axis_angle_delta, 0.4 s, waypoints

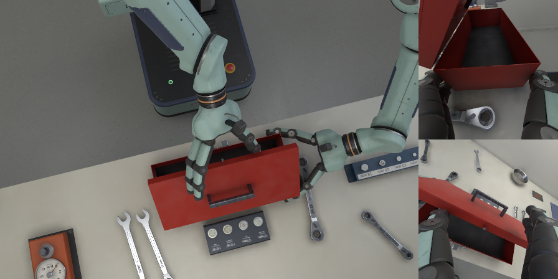R 661 -49 213, 74 1 -67, 30 -90 32, 152, tips 0 -92 177, 15 90 178, -15 90 178. L 668 117 37, -1 -87 -50, -100 1 0, 152, tips 0 91 176, 15 -95 174, -15 -90 177. Camera 732 -116 1056, -17 5 -98, 24 97 1

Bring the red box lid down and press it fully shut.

right position: -3.6 0.1 -5.2; rotation: 0.00 0.20 -0.98 0.2; thumb: 0.0 0.0 0.0; index: 0.0 0.0 0.0; middle: 0.0 0.1 0.0
left position: 0.0 0.0 0.0; rotation: 0.36 0.05 0.93 0.2; gripper: 14.6; thumb: 0.0 -2.7 0.8; index: 0.0 1.9 0.7; middle: 0.0 2.5 0.7
